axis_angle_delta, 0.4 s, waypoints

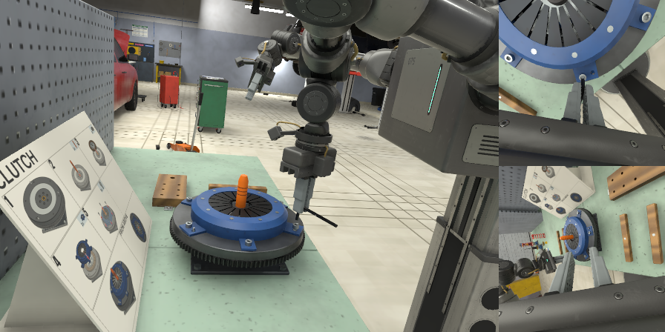R 504 -275 319, 23 78 -58, 16 -62 -76, 24. L 375 149 142, 0 0 -100, -74 -67 0, 5. Base. Camera 499 788 406, -2 -96 -29, -99 -2 12

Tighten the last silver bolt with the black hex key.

right position: 0.0 0.0 0.0; rotation: -0.85 0.33 -0.42 0.8
left position: 0.0 0.1 -1.1; rotation: 0.09 0.11 0.99 0.5; gripper: 0.0
base: 0.0 0.0 0.0
